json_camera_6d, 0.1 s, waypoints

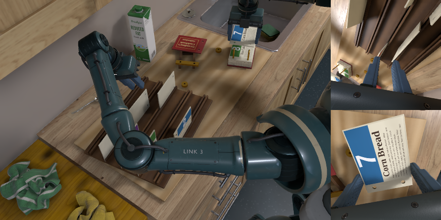R 292 -269 1193, 7 65 76, 95 18 -24, 89. L -90 -78 971, 44 40 80, -89 7 46, 24. Base. Camera 878, -8 -64 -76
{"right": {"position": [0.292, -0.269, 1.193], "rotation": [0.290, -0.739, 0.608, 0.955, 0.179, -0.237], "gripper": 0.089}, "left": {"position": [-0.090, -0.078, 0.971], "rotation": [-0.129, 0.912, -0.389, -0.887, 0.069, 0.456], "gripper": 0.024}, "base": [0.000, 0.000, 0.000]}

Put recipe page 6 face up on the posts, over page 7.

{"right": {"position": [0.294, -0.270, 1.195], "rotation": [0.293, -0.745, 0.600, 0.953, 0.174, -0.250], "gripper": 0.083}, "left": {"position": [-0.134, -0.015, 0.954], "rotation": [-0.292, 0.843, -0.451, -0.914, -0.107, 0.392], "gripper": 0.024}, "base": [0.000, 0.000, -0.001]}
